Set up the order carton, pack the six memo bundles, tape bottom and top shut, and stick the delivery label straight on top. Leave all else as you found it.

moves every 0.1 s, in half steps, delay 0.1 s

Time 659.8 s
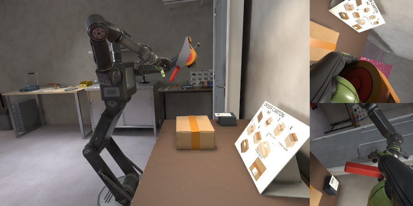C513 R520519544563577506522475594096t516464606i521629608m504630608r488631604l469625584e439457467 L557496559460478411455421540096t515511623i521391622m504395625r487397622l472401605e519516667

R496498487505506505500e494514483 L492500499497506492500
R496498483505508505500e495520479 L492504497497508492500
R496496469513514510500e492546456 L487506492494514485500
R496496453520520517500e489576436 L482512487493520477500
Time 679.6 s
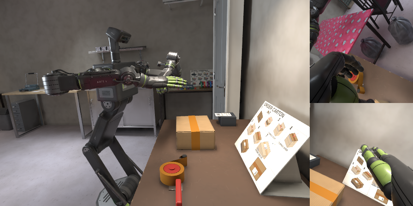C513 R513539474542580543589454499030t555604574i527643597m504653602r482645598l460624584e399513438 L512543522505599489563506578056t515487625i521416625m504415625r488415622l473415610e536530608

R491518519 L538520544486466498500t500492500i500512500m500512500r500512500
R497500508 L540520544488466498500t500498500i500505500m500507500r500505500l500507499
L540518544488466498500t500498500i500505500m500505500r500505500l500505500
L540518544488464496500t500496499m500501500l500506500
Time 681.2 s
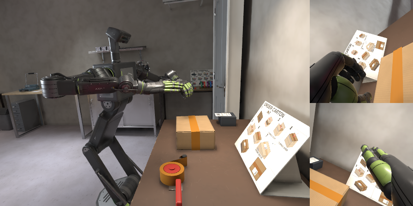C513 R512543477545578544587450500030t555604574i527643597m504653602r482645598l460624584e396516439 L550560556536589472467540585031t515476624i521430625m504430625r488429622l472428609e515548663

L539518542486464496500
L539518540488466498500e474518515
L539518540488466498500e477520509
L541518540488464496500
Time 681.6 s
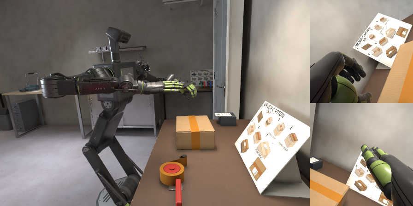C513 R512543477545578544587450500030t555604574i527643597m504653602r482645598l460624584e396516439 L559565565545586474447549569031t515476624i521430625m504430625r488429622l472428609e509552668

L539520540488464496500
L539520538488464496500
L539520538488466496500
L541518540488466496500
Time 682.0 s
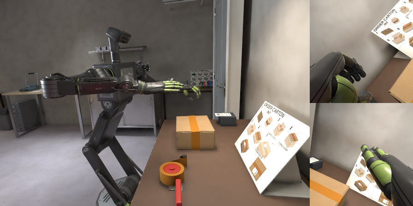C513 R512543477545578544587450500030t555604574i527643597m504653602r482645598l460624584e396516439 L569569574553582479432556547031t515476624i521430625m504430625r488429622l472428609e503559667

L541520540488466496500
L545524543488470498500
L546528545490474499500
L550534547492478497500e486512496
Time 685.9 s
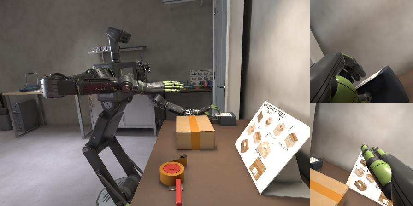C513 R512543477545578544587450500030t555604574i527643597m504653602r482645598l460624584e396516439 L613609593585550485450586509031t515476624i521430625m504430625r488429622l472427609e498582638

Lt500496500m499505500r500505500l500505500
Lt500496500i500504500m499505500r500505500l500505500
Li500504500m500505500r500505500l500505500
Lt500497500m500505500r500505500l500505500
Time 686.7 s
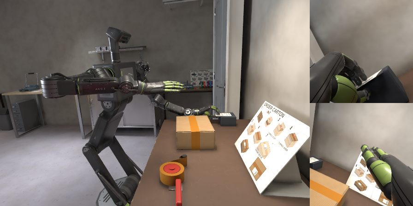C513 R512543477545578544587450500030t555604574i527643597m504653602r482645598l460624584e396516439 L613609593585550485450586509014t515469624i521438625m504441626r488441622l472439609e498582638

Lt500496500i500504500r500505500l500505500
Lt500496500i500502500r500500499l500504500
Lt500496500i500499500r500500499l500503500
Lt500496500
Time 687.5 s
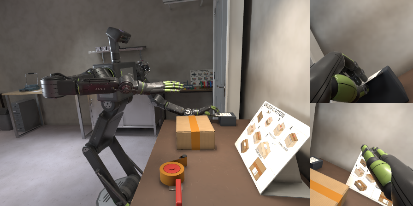C513 R512543477545578544587450500030t555604574i527643597m504653602r482645598l460624584e396516439 L613609593585550485450586509004t515460625i521440625m504441625r487443622l472447609e498582638

Lt501491496i500507498m500503499r500502499
hold
Lm501503499r500502499
Lt500494498
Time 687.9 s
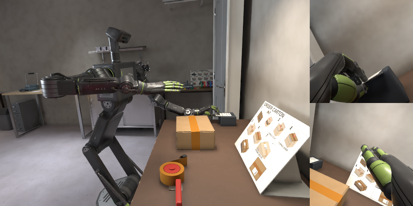C513 R512543477545578544587450500030t555604574i527643597m504653602r482645598l460624584e396516439 L614609593585550485451586509000t516457623i521442625m504441625r487444622l472444609e498582638

hold
hold
L494490503
L489478505500500500500
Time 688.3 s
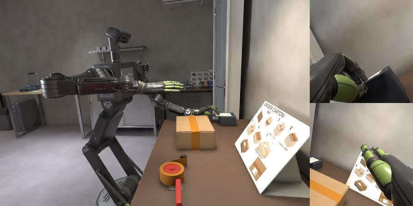C513 R512543477545578544587450500030t555604574i527643597m504653602r482645598l460624584e396516439 L613608593585550485451586509000t516457623i521442625m505442625r487444621l472444609e498582638

L485470504r500501500
L483464504m500502499
L484456502
L485448504e469518492
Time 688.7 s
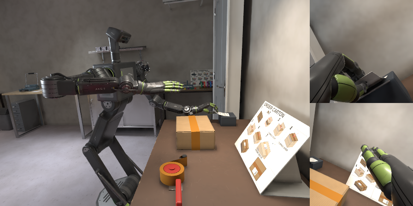C513 R512543477545578544587450500030t555604574i527643597m504653602r482645598l460624584e396516439 L611602594585550485450586509000t515456623i521444625m505443624r487445621l472444609e494583640

L483442504r500501500e466522483
L481444503e468518481
L487462504e483510490
L495484503500500498500
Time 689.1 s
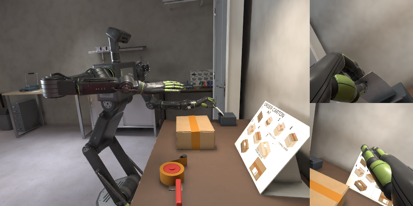C513 R512543477545578544587450500030t555604574i527643597m504653602r482645598l460624584e396516439 L607591594585550484450586509000t515455623i521444625m505443624r487446621l472444609e487587638

hold
Lt501496499r500501500
hold
hold
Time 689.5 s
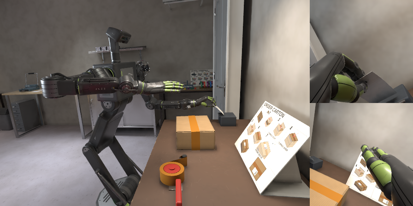C513 R512543477545578544587450500030t555604574i527643597m504653602r482645598l460624584e396516439 L607590595585550485451587509000t515456623i521444625m505443624r487446621l472444609e486588637

R503512505492490499500 L498466502i499504498l500501500e508492515
R509528505486480500500 L496434499500502500500m500503499e522476545
R513536508486474500500 L492424497500504500500r500501500e531462565
R515540508484472502500e546492490 L485428492500510502500e531456569
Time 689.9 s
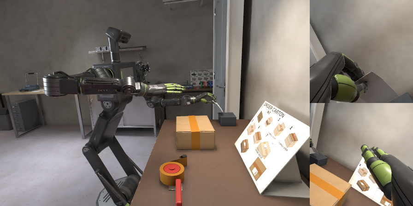C513 R513548477540580544586451511030t555604574i527643597m504653602r482645598l460624584e399514438 L607581594585550484451587509000t515456623i521444624m505443624r487447621l472445609e488586642

R515542508482470501500e550498491 L476434487500514502500m500502499e525456564
R513544508480468501500e554496491 L466446481502520500500
R513542508480470499500e553498493 L459462474502526500500
R515544508480470499500e555510494 L454476469500532502500
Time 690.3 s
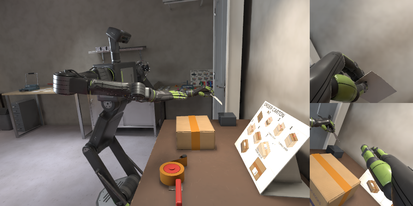C513 R516557479530587540581455538030t555604574i527643597m504653602r482645598l460624584e410513436 L601568590582551474452586516000t515456623i521444624m504444624r487448621l472445609e493576656

R515546508482470501500e557510498 L448486467500534502500
R515546508482470501500 L444492464502536500500
R513544510480468501500 L445496462502538502500
R513544510480468501500 L445496462502540502500
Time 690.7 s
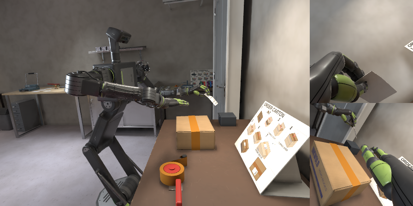C513 R520568480521592533569462562030t555604574i527643597m504653602r482645598l460624584e422515436 L590566581572552454457586529000t515456623i521444624m504444624r487448621l472445609e493570665

R515546508480470501500 L443496462502540500500
R515546508482470501500 L443496462502538502500
R511536508484474500500 L445496460502538502500
R505518505 L445496460502538500500
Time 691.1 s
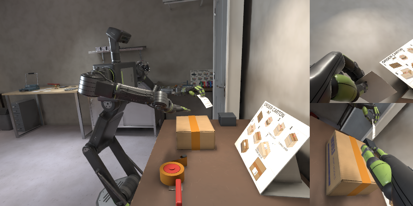C513 R523579481513596523553473581030t555604574i527643597m504653602r482645598l460624584e435517437 L577566572555554436466584542000t515456623i521444624m504444624r487448621l472445609e493564670

R500502500498496500500 L445496462502538500500
R496498499500500500500 L443496460502538502500
L445496458502540502500
L447496460502540502500
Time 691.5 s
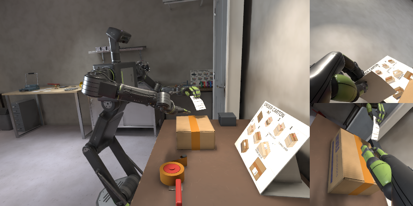C513 R523580481512597521550475583030t555604574i527643597m504653602r482645598l460624584e438517438 L564565562534555424479584551000t515456623i521444624m504444624r487448621l472445609e497561671

L447496460502538502500e527496482
L445496458502538502500e528502476
L445498458502538502500
L445500458502536500500
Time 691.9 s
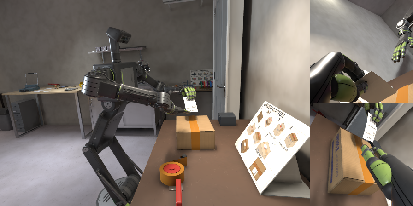C513 R523580481512597521550475583030t555604574i527643597m504653602r482645598l460624584e438517438 L553565554513556418492583556000t515456623i521444624m504444624r487448621l472445609e503559667

L453514459502532500500
L465540463502522502500
L480550471500512502500
L490530486500506500500
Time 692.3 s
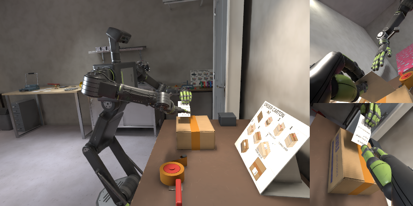C513 R523580481513597521550475583030t555604574i527643597m504653602r482645598l460624584e438517438 L542571544493557418505582557000t515456623i521444624m504444624r487448621l472445609e508562660

hold
hold
L498498502
hold
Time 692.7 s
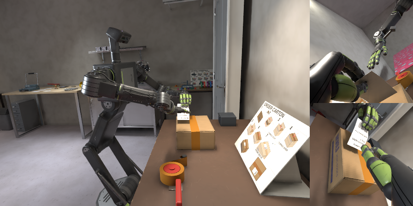C513 R523580481513597521550475583030t555604574i527643597m504653602r482645598l460624584e438517438 L541573543491557419506582557000t515456623i521444624m504444624r487448621l472445609e508564657

R498518514e512498502 L500514502
R498546530e520512505 L500534502e497510495
R497558536 L500540502e488520486
R497558536 L500534502500502500500
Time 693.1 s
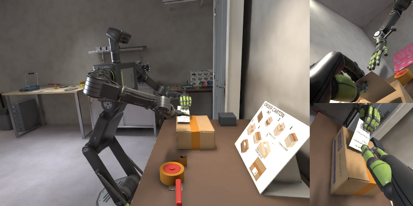C513 R523587485512597521550475583030t555604574i527643597m504653602r482645598l460624584e440518438 L542578543491557419506582557000t515456623i521444624m504444624r487448621l472445609e508565657

R496538526 L497532504
R496514512 L497528504
L498524502
L497524504
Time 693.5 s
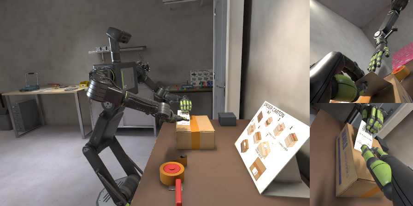C513 R523594489512597521550475583030t555604574i527643597m504653602r482645598l460624584e443522439 L542585543491557419506582557000t515456623i521444624m504444624r487448621l472445609e505569654

L497516504
hold
hold
R502510529
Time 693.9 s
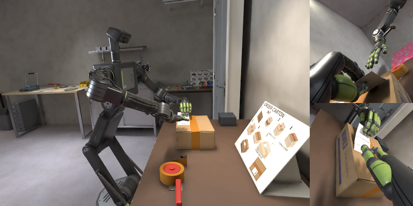C513 R523594489512597521550475583030t555604574i527643597m504653602r482645598l460624584e442522439 L542588543491557419506582557000t515456623i521444624m504444624r487448621l472445609e504570653

R504522559
R504528571
R507528568
R504528555e534508515
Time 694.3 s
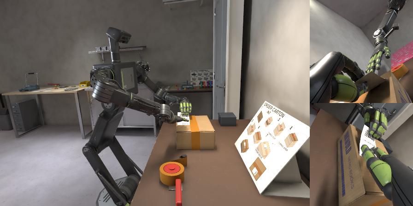C513 R524599501512597521550476583030t555604574i527643597m504653602r482645598l460624584e447524441 L542588543491557419506582557000t515456623i521444624m504444624r487448621l472445609e504570653

R501526538 L498498500
R500524518
R497526506
R498526500
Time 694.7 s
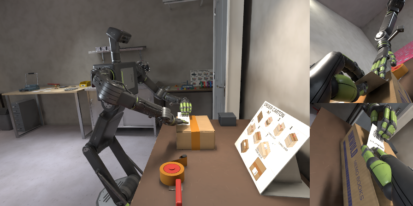C513 R525605508512597521550476583030t555604574i527643597m504653602r482645598l460624584e453527444 L542588543491557419506582557000t515456623i521444624m504444624r487448621l472445609e504570653

R498524500
R496518499 Li500504499r500501500
Rm500497504
Rr500497503
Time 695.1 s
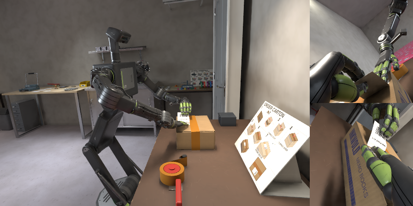C513 R525608508514596523550473583033t555604574i527645594m504657598r482647595l460624584e452532444 L541588543491557419506582557000t515456623i521444624m504443624r487448621l472445609e504570653

Rm500495506r500497504
Ri500498503m500494507r500496504 Lt500497499i500503499
Ri500497504m500494507 Lt500499500i500501500m500501500
R498506502m500493508r500496505 Lt500501500i500499500m500499500r500499500l500499500
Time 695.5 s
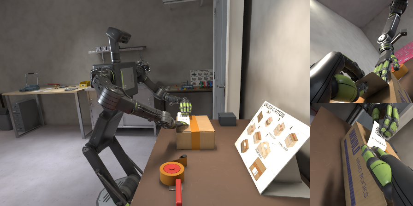C513 R525608508515596523549473582033t555604574i527645594m504657598r482647595l460624584e452532444 L541588543491557419506582557000t515456623i521444625m504443624r487448621l472445609e504570653

Ri500496505m500493508 Lt500503500i500497500m500496500r500496500l500496500
Rm500493508 Lt500505500i500495500m500494500r500494500l500494500
R496508499m500492509r500496505 Lt500517501i500489501m500490501r500486500l500488500
Rr500497504 L500498502t500520501i500492501m500493501r500487500
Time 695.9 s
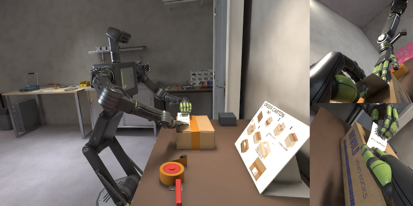C513 R525608508515596523549472582031t555604574i527644596m505655600r482645597l460624584e452532444 L541588543491557419506582557005t515459623i521440625m504439624r487444621l472441609e504570653

Rm500492509r500497503 L500498512t500519500l500491500
Rr500495505 L501498522t500513500
Rm500492509r500497503 L502496529t500504500i500499500
L504492533t500496501
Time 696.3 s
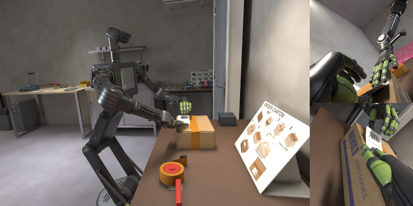C513 R526608508515596524549472582030t555604574i527643597m505654601r482644599l460624584e452532444 L542588546491557419506582557032t515480624i521434626m504433625r487432621l472430609e504570655

Ri499499501m500492508r500498501 L505486539t500493501
Rr500498500 L502476545t500494500
L502454555
Rm499492508r500498500 L503434565
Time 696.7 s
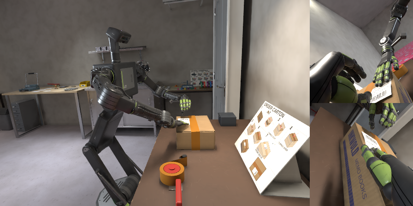C513 R526608508515596524549472582030t555604574i527643597m505654602r482644599l460624584e452532444 L543585554491557419506582557027t515475625i521433626m504433625r487432621l472430609e502566661

Rr500497501 L503422569
Rr500500499 L501424565
Rr500501499 L500452540
Ri500498502r500503498
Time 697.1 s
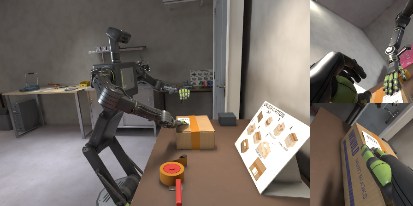C513 R525608508515596524549472582030t555604574i526644597m504654601r482644596l460624584e452532444 L544569570491558419506582557026t515474624i521433626m504433625r487432621l472430609e500555673

Rm500491510r500499502
Rr500499502
Rr500499502
Rr500501499
Rr500500501
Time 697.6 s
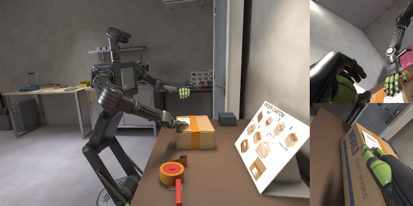C513 R526608508515596524549472582031t555604574i527644596m504655601r482645597l460624584e452532444 L544568570491557419506582557026t515474624i521433626m504433625r487432621l472430609e500554674

Rr500499502
Rr500499502
Ri499497503r500499501
Rr500500499
Rm500490510
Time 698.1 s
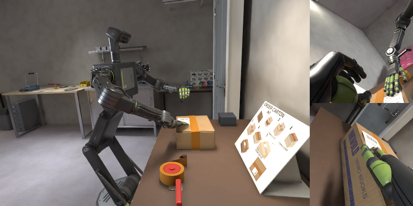C513 R525608508515596524549472582031t555604574i527644597m504655601r482645597l460624584e452532444 L544568570491557419506582557026t515474624i521433626m504433625r487432621l472430609e500554674

R496506499r500499501
R496498499
R496490497i500497503m500489510
R496486497m500490509
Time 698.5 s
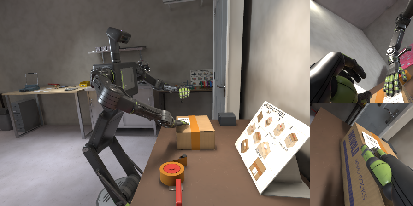C513 R525607508514596523550473582029t555604574i526642598m504653602r482645597l460624584e452531444 L544568570491557419506582557026t515474624i521433626m504433625r487432621l472430609e500554674

R495488491i500501499e500488498
R493494481i500503498m500492506e489496494
R495502479i500503497m500494505
R496512487m500496504
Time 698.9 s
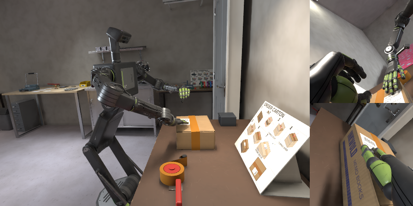C513 R525605507513597522550475583026t555604574i526642598m504647608r482644598l460624584e451529443 L544568570491557419506582557026t515474624i521433626m504433625r487432621l472430609e500553674

R497520494m499497503
R497524495498502502500m499496504
R499524506m498495505
R501518524498500502500
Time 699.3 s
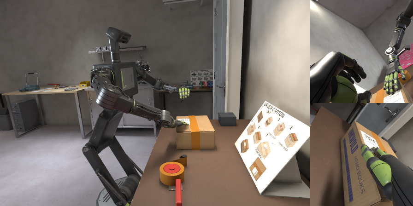C513 R525607505514596523550473583029t555604574i526643597m506652602r482644598l460624584e450532443 L544568570491557419506582557026t515474624i521433626m504433625r487432621l472430609e500553674

R503516539497500504500m497493508 L500500500
R502514545497500506500
R500512544497498504500i501499501m500493508
R500512544m502493508
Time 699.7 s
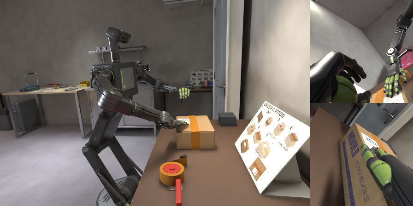C513 R526608511516596525550470581031t555604574i526644596m502654600r482645597l460624584e452535445 L544569570491557419506582557026t515474624i521433626m504433625r487432621l472430609e500554674

R500512544495498503500i501499502m503493508
R498512544497498504500m504493509r501499501
R498512544e542488520
R500512544497498504500i500498502m505493509e542486520
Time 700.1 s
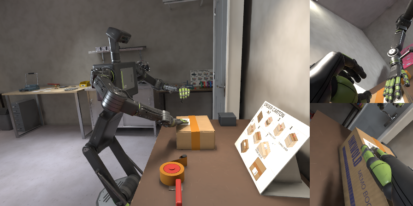C513 R527609519517595527550468580031t555604574i527645596m501655600r482645597l460624584e456536447 L544568570491557419506582557026t515474624i521433626m504433625r487432621l472430609e500554674

R500512542m505489511r501499502
R498512544495496503500m505488512r501499502
R497512536495496503500m505492508
Rm506494506
